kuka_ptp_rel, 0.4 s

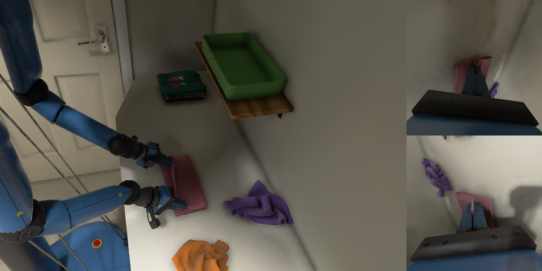R joints -32 -10 74 -53 -28 -21, 454 -77 825, 76 4 -64, -64 -3 -77, 7. L joints -26 -14 77 -54 -27 -20, 443 132 825, 77 4 -64, 64 3 77, 4. Torso joints 842. Base. Camera 304 -658 1759, 24 68 -70, 96 -27 7

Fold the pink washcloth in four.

R: PTP_REL {A1 0.20, A2 -1.06, A3 2.81, A4 3.10, A5 -0.61, A6 -3.82}
R: GRIP(28.7)
L: PTP_REL {A1 -0.47, A2 -1.37, A3 3.48, A4 4.24, A5 -2.02, A6 -3.94}
L: GRIP(28.6)
